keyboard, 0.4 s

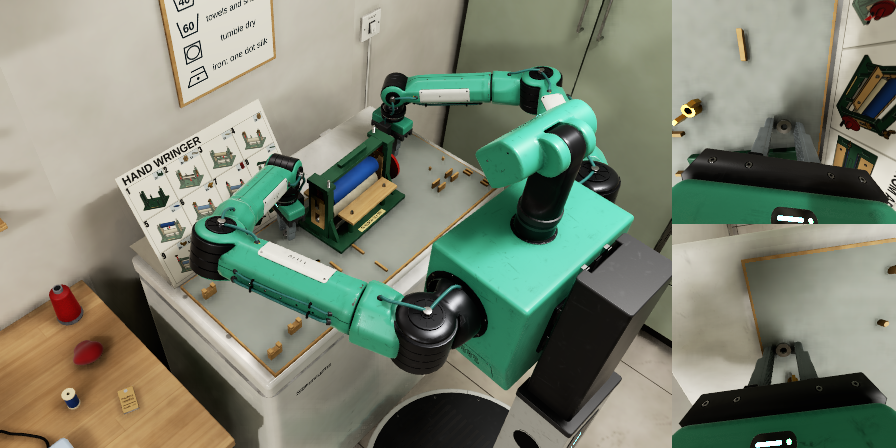R 175 1243 1442, 0 100 0, 76 0 -65, 31. L -106 1243 1120, 0 100 0, -56 0 83, 30. Camera 1267, 1 74 68, 100 -2 0

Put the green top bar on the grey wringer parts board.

R> r12 k1 j1 z17 L> r23 q1 z27
